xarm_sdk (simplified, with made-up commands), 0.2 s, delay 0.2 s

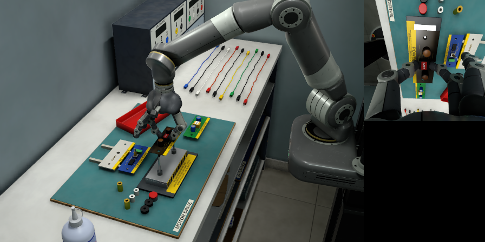R 575 120 176, 0 0 -100, 99 -10 0, 22, tips 0 -25 175, 30 96 176, 0 21 178, -30 98 175. Base. Camera 207 1214 992, 23 -80 -55, -96 -27 -1
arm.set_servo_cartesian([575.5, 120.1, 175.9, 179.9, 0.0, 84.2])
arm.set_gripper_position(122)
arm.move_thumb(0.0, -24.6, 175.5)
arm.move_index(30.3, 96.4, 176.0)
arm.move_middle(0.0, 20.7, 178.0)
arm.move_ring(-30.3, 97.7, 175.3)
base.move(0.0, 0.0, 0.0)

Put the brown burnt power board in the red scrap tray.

arm.set_servo_cartesian([606.9, 74.2, 190.9, 179.8, 0.1, 81.4])
arm.set_gripper_position(40)
arm.move_thumb(0.0, -15.4, 172.9)
arm.move_index(30.3, 95.4, 176.0)
arm.move_middle(0.0, 4.9, 172.5)
arm.move_ring(-30.3, 95.7, 176.3)
